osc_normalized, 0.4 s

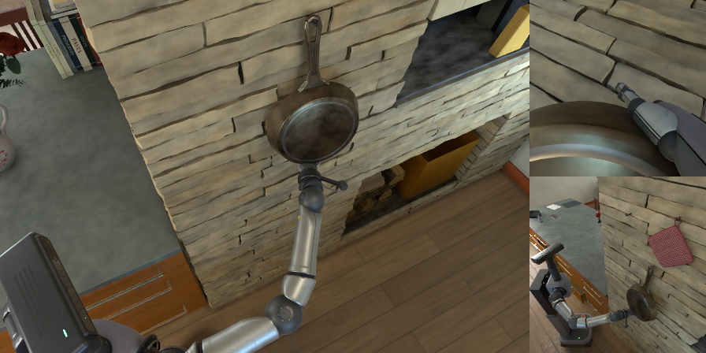R 752 -303 1291, 85 11 51, 43 40 -81, 0, tips 55 80 66, 19 36 49, 4 36 46, -11 36 42. Camera 36 -394 2170, 52 18 -84, 31 -95 0

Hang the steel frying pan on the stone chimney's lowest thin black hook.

[-0.005, 0.004, -0.002, 0.000, 0.000, 0.000, 1.00, 0.000, 0.000, 0.000, 0.000, 0.000, 0.000, 0.000, 0.000, 0.000, 0.000, 0.000, 0.000]
